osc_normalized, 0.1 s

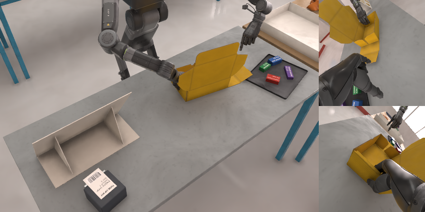R 485 -127 36, 0 3 -100, -3 100 3, 2, tips 18 41 122, 22 59 125, 3 57 124, -12 54 121, -27 55 109. L 448 376 96, -1 4 -100, -30 95 5, 70, tips 15 12 123, 16 -102 125, 6 -44 75, -10 -40 66, -21 -39 59. Base. Camera 1361 -866 1117, -56 39 -73, 56 83 1

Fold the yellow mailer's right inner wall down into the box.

[0.000, 0.000, 0.000, 0.000, 0.000, 0.000, 1.00, 0.000, 0.000, 0.000, 0.000, 0.000, 0.000, 0.000, 0.000, 0.000, 0.000, 0.000, 0.000, 0.000, 0.000, 0.000, 0.001, 0.066, -0.080, 0.000, 0.000, 0.000, -0.46, 0.000, 0.000, 0.000, 0.000, 0.000, 0.000, 0.000, 0.000, 0.000, 0.000, 0.000, 0.000, 0.000, 0.000, 0.000, 0.000, 0.000, 0.000]
